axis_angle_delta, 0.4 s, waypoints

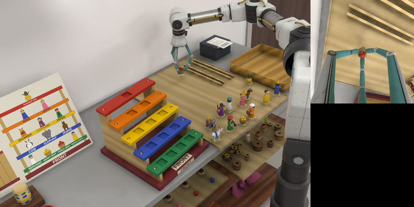R 587 -543 84, 0 1 -100, -80 60 0, 26, tips 0 -19 199, 17 10 199, -17 10 199. Base. Camera 101 1021 1028, 31 -76 -57, -94 -32 -9

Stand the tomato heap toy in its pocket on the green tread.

position: -1.1 3.9 3.7; rotation: 0.02 0.02 -1.00 3.6; gripper: 1.2; thumb: 0.0 0.6 -0.1; index: -0.7 -0.4 -0.3; middle: 0.9 -0.5 -0.2
base: 0.0 0.0 0.0
